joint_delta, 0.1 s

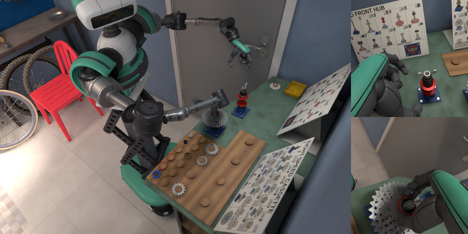R joints 88 30 -106 85 124 -50 -65, 443 -5 135, -1 1 -100, -21 98 1, 36, tips 15 21 124, 24 71 125, 6 73 125, -10 43 56, -22 42 51. L joints 45 59 -39 101 79 -60 25, 525 213 251, -8 -42 -90, -98 19 -1, 40, tips 15 -9 117, 15 -85 118, 6 -43 75, -9 -40 66, -21 -39 60. Torso joints 381. Base. Camera 567 -792 995, -26 62 -74, 95 28 -10

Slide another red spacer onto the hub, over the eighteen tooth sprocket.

R500499500499500500500485t500507499i500498500m500496499r500500500l501499500 L500500500500500500500499t500499500i500500500m500500500r500500499l500500500
